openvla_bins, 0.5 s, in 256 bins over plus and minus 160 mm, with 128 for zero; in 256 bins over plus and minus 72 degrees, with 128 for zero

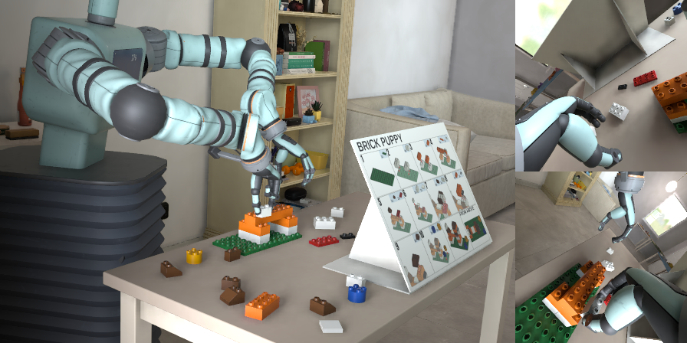R 17 79 1419, -4 98 20, 65 -13 75, 17, tips 14 17 104, 13 55 106, 5 38 53. L 84 23 1606, -5 98 22, -97 -10 23, 46, tips 12 -10 104, 17 -68 105, 3 -68 105. Base. Camera 467, 5 -98 -22

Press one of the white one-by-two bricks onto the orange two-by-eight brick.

127 137 131 128 128 128 5 127 128 127 128 128 128 128 128 128 128 128 128 128 128 128 145 128 128 128 128 128 128 128 128 128 128 128 128
